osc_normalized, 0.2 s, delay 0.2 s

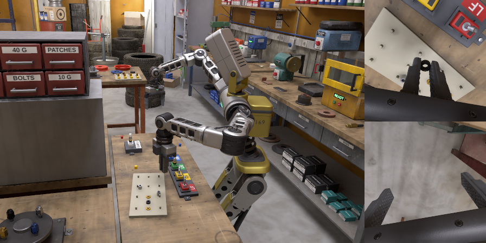R 478 -355 132, 0 0 -100, 75 66 0, 110. L 375 356 99, 1 1 -100, -58 82 0, 16. Base. Camera 307 1503 757, 0 -93 -36, -100 -1 4

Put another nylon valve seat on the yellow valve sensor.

[0.000, 0.000, 0.000, 0.000, 0.000, 0.000, -1.00, -0.150, -0.168, 0.032, 0.000, 0.000, 0.000, 1.00, 0.000, 0.000, 0.000]
